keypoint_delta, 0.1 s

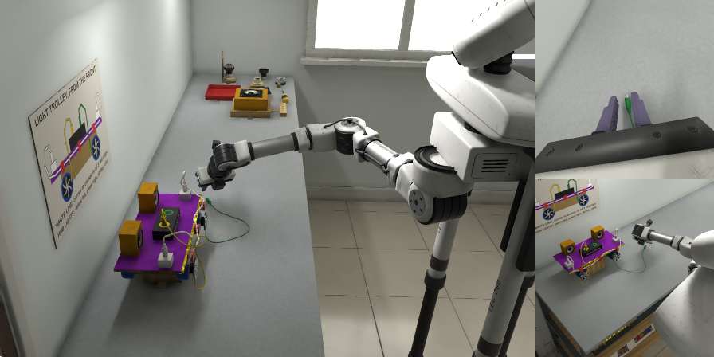R -172 804 1448, -30 76 58, 89 0 45, 24. Base. Camera 868, 1 47 88, 100 -2 0

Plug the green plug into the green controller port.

R496524502501498501501498501
